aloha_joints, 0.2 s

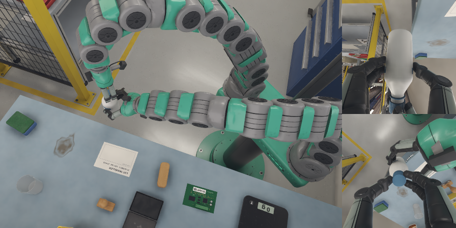R joints 12 11 4 11 -5 34 -102, 638 -401 214, 3 1 -100, 9 100 1, 21, tips 0 -21 146, 12 17 146, -12 18 146. L joints -73 11 26 16 -28 6 -108, 637 -396 136, 43 -69 -58, 85 53 0, 51, tips 0 35 145, 12 -33 146, -12 -33 146. Camera 737 59 943, -29 -33 -90, -81 58 6
[-1.273, 0.197, 0.461, 0.283, -0.491, 0.112, -1.889, 0.40, 0.000, 0.035, 0.145, 0.012, -0.033, 0.146, -0.012, -0.033, 0.146, 0.210, 0.200, 0.063, 0.185, -0.092, 0.591, -1.779, 0.17, 0.000, -0.021, 0.146, 0.012, 0.017, 0.146, -0.012, 0.018, 0.146]

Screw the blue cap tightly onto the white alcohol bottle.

[-1.272, 0.197, 0.460, 0.283, -0.491, 0.112, -1.886, 0.29, 0.000, 0.016, 0.141, 0.012, -0.018, 0.143, -0.012, -0.018, 0.143, 0.226, 0.196, 0.051, 0.191, -0.076, 0.584, -1.375, 0.05, 0.000, -0.011, 0.142, 0.012, 0.010, 0.144, -0.012, 0.009, 0.144]
